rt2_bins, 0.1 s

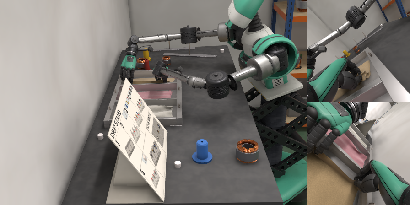R 716 -155 37, 19 8 -98, 19 98 12, 0, tips 15 40 124, 21 51 126, 3 49 125, -13 47 122, -28 48 109. L 532 -127 23, -6 -35 -93, 18 92 -36, 0, tips 16 -49 121, 19 -62 126, 3 -56 125, -13 -52 122, -28 -54 109. Base. Camera 769 1659 845, -8 -88 -46, -99 13 -7

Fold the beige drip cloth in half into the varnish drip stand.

0 128 128 128 128 128 128 255 128 128 128 127 128 127 128 128 128 128 128 128 128 128 128 128 128 128 130 127 128 255 128 128 128 128 128 128 128 128 128 128 128 128 128 128 128 128 128 128
